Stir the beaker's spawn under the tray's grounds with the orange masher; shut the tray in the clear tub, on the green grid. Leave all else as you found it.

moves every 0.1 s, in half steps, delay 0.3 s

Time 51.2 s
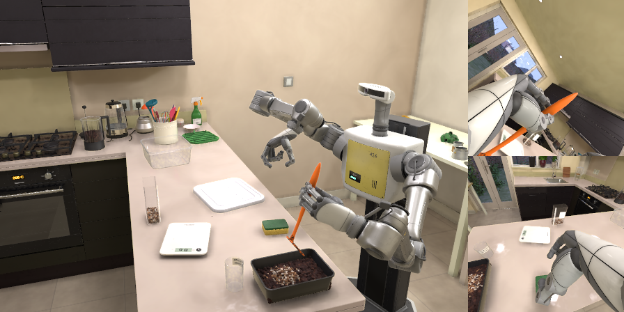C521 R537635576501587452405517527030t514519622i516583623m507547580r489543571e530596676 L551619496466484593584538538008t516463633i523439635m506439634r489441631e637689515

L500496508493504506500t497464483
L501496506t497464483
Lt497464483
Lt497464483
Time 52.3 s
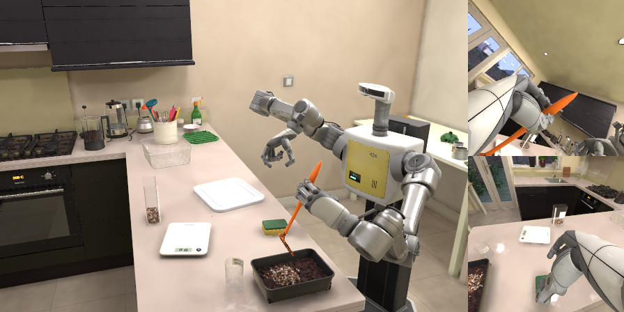C521 R537635576501587452405517527030t514519622i516583623m507547580r489543571e530596676 L550619498473492596581552527008t516463633i523439635m506439634r489441631e631683515

L503496503t495464483
L501508506499502502500t495464483
L500530508497506505500t495464483
L500558508495508505500t495464483
R500498502 L502580508495508505500t495464483r500506498
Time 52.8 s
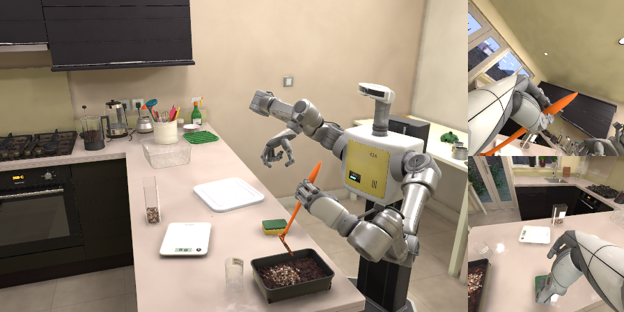C521 R537635576501587452405517527030t514519622i516583623m507547580r489543571e530596676 L550619498473492596581552527008t516463633i523439635m506439634r489441631e631683515

L506582507497506503500t495464483
L508570508t494464483
L510550508t494464483
L512538507498500500500t494464483
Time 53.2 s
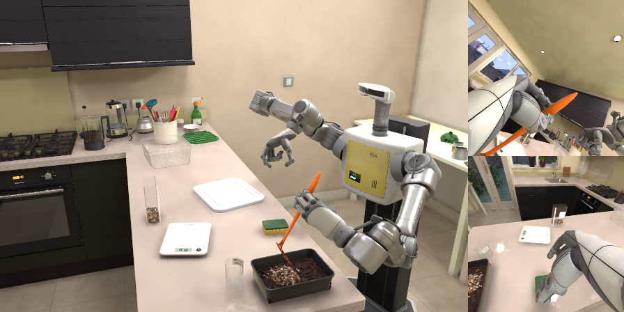C521 R537635576501587452405517527030t514519622i516583623m507547580r489543571e530596676 L550630499478493597580555522008t516463633i523439635m506439634r488441631e631686517

L510526506t494464483
L508518506t494464483
L505508505t494464483r500506497
L503502503t494464483
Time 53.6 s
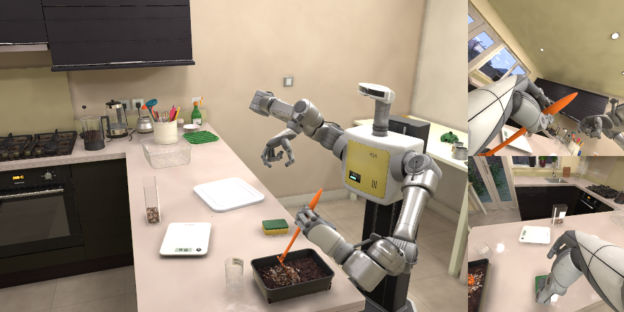C521 R537635576501587452405517527030t514519622i516583623m507547580r489543571e530596676 L552642500479494598580556521008t516463633i523439635m506440634r488441631e633692519

Lt494464483m500508497
Lt494464483
Lt494464483i497524488
Lt494464483
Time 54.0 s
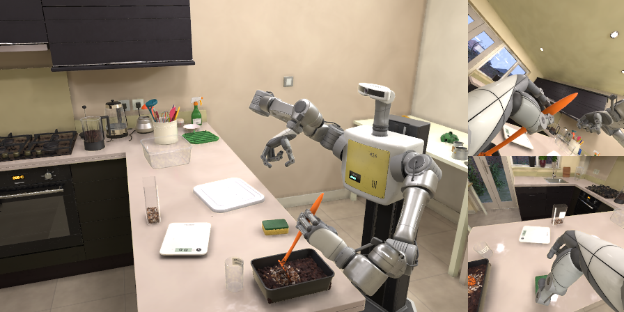C521 R537635576501587452405517527030t514519622i516583623m507547580r489543571e530596676 L553645500479494598580556521008t516463633i523439635m506439634r488441631e634694520

L499498504t494464483i496523489
L483502514t494464482i495520490
L469504524t494464482i494519491
L489502523t494463483i493518492r501505498
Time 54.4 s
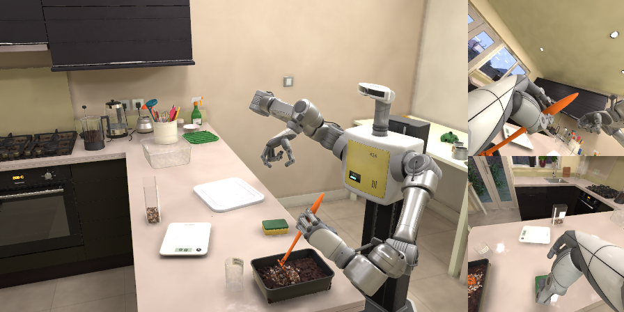C521 R537635576501587452405517527030t514519622i516583623m507547580r489543571e530596676 L553645500479494598580556521008t516463634i526439635m506440635r488441631e634694520

L526500512t494464483i493519491
L539494491t494465483i495523489
L527488473t494465483i496524488
L496486466t494465484i498525488m500508496r500506497
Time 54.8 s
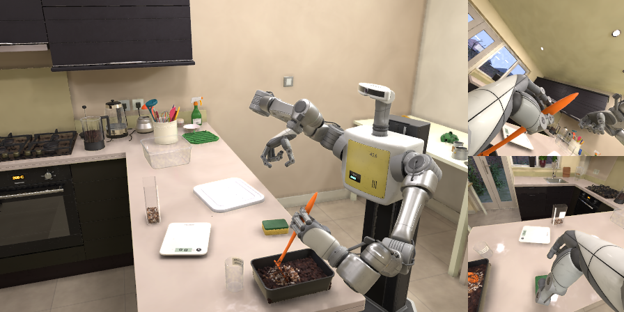C521 R537635576501587452405517527030t514519622i516583623m507547580r489543571e530596676 L549646503479494598581555521007t516463633i526439635m506440635r488441630e632695522

L469492472t494465484
L455500492t494465483i496523489
L459508516t494465483i496522489
L481508533t494464483r500505498
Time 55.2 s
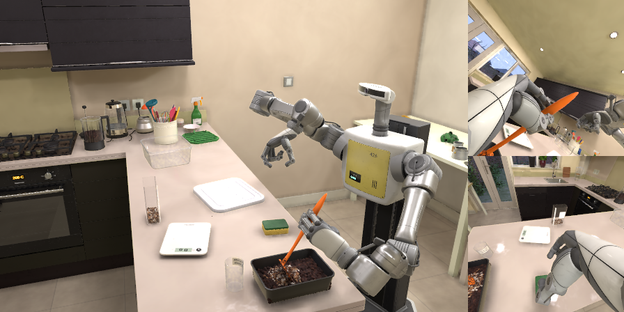C521 R537635576501587452405517527030t514519622i516583623m507547580r489543571e530596676 L554644499479494598580556521007t516463633i525439635m506440635r489441631e634693519

L508502541t494465483i496523489r500504498
L535498533t494465483i497524488m500507497r500503499
L547496516t494465483
L541492490t494465483i495521490
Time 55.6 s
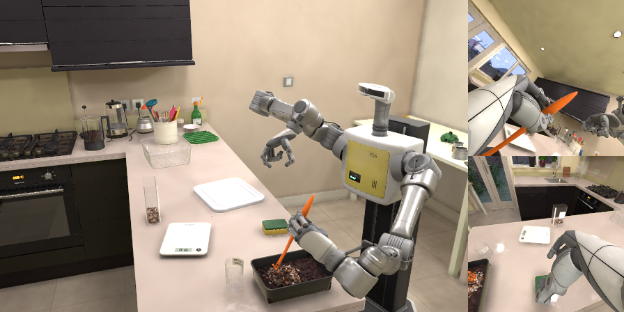C521 R537635576501587452405517527030t514519622i516583623m507547580r489543571e530596676 L546646499479494598581556521007t516463633i523439635m506440634r488442630e630689520

L525490474t494465483r500506498
L494488466t494465483i495520490
L469492472t494465483i494519491
L457500494t494465483i496522489
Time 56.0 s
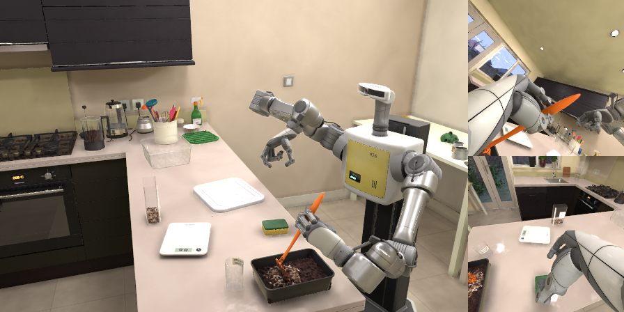C521 R537635576501587451405517527030t514519622i516583623m507547580r489543571e530596676 L553645502478495597580556521007t516463633i526440635m506440635r488440631e635697521

L459508516t494466484i500527486r501505498
L472508531t494467484i501528485m500508496
L493500539t494466484i498526487
L525498537t494466484i496523489m500506497
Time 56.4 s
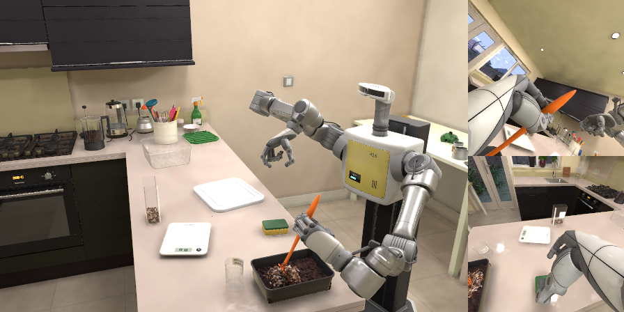C521 R537635576501587452405517528030t514519622i516583623m507547580r489543571e530596676 L549644497479494598580556521006t517462633i518439635m506440635r488443630e631688518

L552498529t494466484i496521490
L562498508t494466484i495520491r500505498
L553496488t494468485i495522490m499509496r500503499
L526492469t503472485i499520490
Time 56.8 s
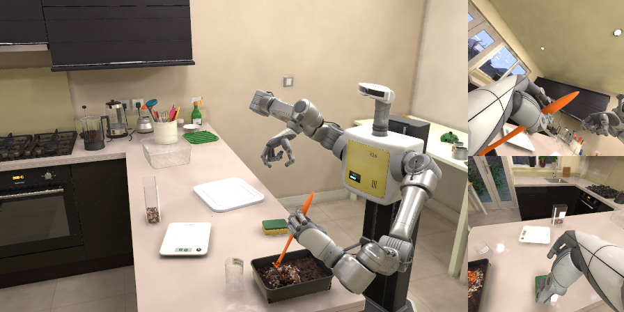C521 R537635576501587452405517527030t514519622i516583623m507547580r489543571e530596676 L547646503479495598581555521005t517462633i526440635m506441634r489443630e631693522

L495488462t498509504i504496501m500495503r500496503
L484488475t498507505i501500501m501497504r500498502
Lt499504504i501502501m501499503
Lt500499502m500502501
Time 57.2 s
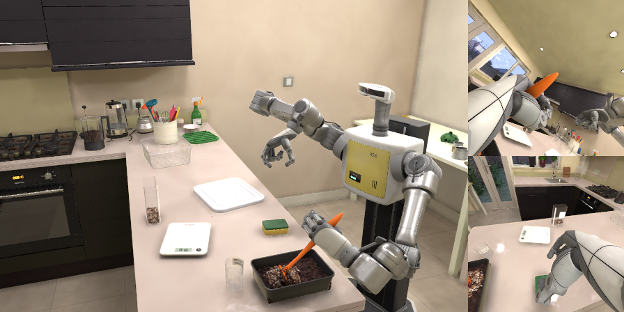C521 R537635576501587452405517527030t514519622i516583623m507547580r489543571e530596676 L557645501478494597580556521000t519451630i523443634m506447631r489447629e637698521

Lt501490497i499505498m499503499
Lt503474489i497514494m499508496
Lt504470485i496516492m499509495
Lt502481491i497512495m500505497
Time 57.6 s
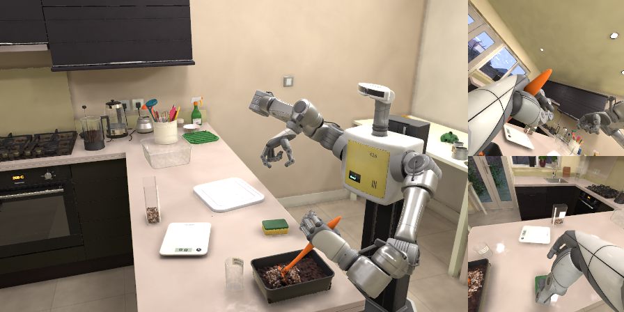C521 R537635576501587452405517527030t514519622i516583623m507547580r489543571e530596676 L555644498479494598580556521000t517457635i525443636m507445635r489445631e635693519

Lt502491496i501508497m500501499
Lt500500499i504503499m501498501
Lt500501500
Li500502500
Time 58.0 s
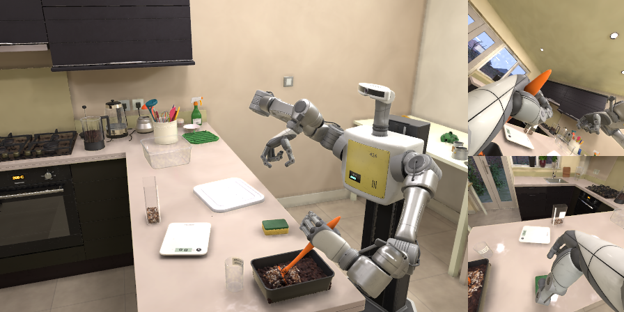C521 R537635576501587452405517527030t514519622i516583623m507547580r489543571e530596676 L555644498479494598580556521000t518452633i520442636m506449634r489445631e635693519

hold
hold
hold
Li499502499
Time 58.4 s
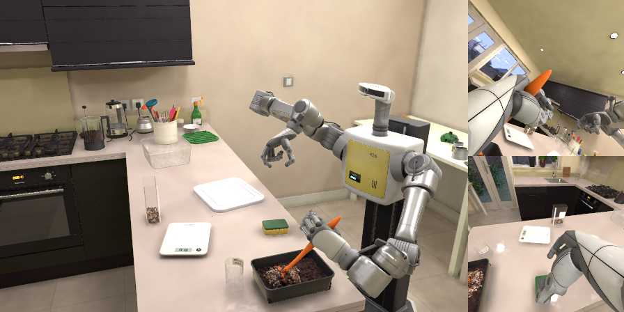C521 R537635576501587452405517527030t514519622i516583623m507547580r489543571e530596676 L555644498479494598580556521000t518454633i525443636m506447634r489445631e635693519

hold
hold
hold
hold
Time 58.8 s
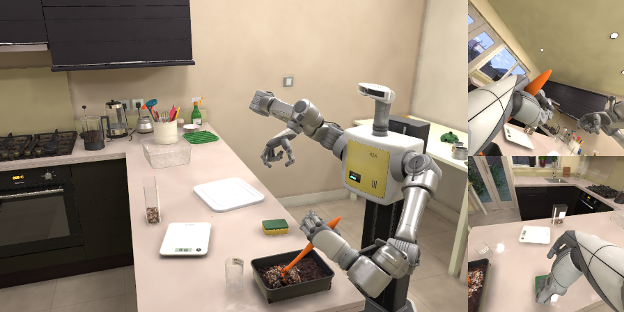C521 R537635576501587452405517527030t514519622i516583623m507547580r489543571e530596676 L555644498479494598580556521000t518454633i525443636m506447634r489445631e635693519

hold
hold
hold
hold
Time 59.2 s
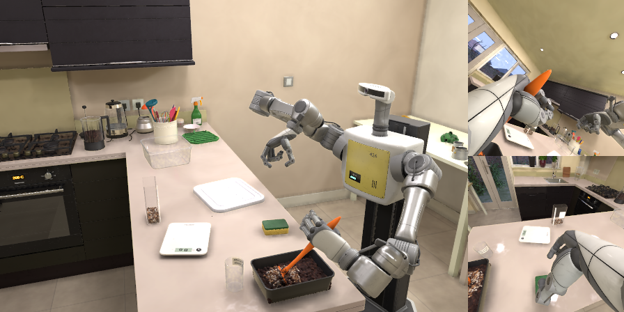C521 R537635576501587452405517527030t514519622i516583623m507547580r489543571e530596676 L555644498479494598580556521000t518454633i525443636m506447634r489445631e635693519

hold
hold
Li500503499
hold
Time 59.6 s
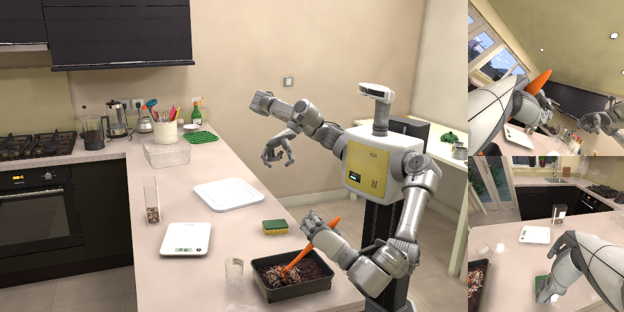C521 R537635576501587452405517527030t514519622i516583623m507547580r489543571e530596676 L555644498479494598580556521000t518454633i525443636m506447634r489445631e635693519

Li499503499
hold
hold
hold
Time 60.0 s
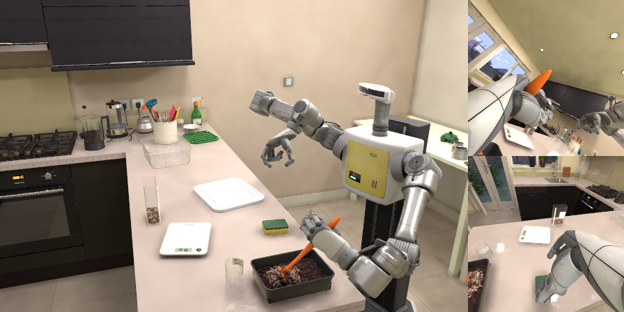C521 R537635576501587452405517527030t514519622i516583623m507547580r489543571e530596676 L555644498479494598580556521000t518454633i525443636m506447634r489445631e635693519

hold
hold
hold
hold
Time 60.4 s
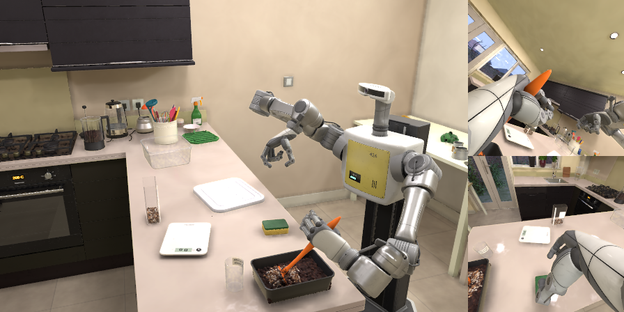C521 R537635576501587452405517527030t514519622i516583623m507547580r489543571e530596676 L555644498479494598580556521000t518454633i525443636m506447634r489445631e635693519

hold
hold
hold
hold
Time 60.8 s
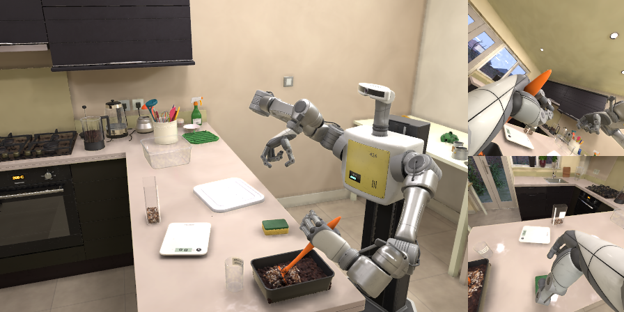C521 R537635576501587452405517527030t514519622i516583623m507547580r489543571e530596676 L555644498479494598580556521000t518454633i525443636m506447634r489445631e635693519

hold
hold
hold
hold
